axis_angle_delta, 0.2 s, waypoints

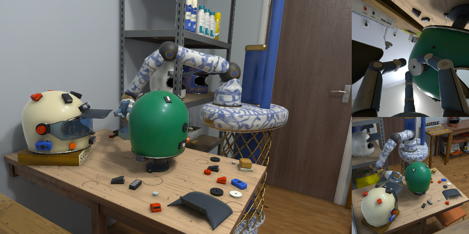R 591 -108 196, 48 86 -19, -85 51 16, 32, tips 0 -18 143, 25 10 146, -25 10 146. Base. Camera 1078 852 429, -61 -77 -21, -79 61 5

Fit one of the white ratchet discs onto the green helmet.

position: 0.3 0.4 -0.1; rotation: 0.76 0.44 0.48 0.5; gripper: 1.7; thumb: 0.0 0.0 -0.1; index: -1.1 -0.2 -0.4; middle: 1.2 -0.2 -0.4
base: 0.0 0.0 0.0
